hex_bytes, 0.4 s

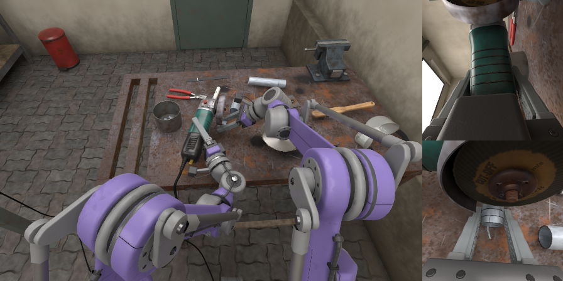R 43 647 552, -66 72 22, 28 -4 96, 35. L -51 573 476, -45 1 89, -1 100 -1, 60. Camera 665, 0 80 59, 100 0 0

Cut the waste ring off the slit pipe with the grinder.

800800800800800800AEC7DB8007D58008008005F2
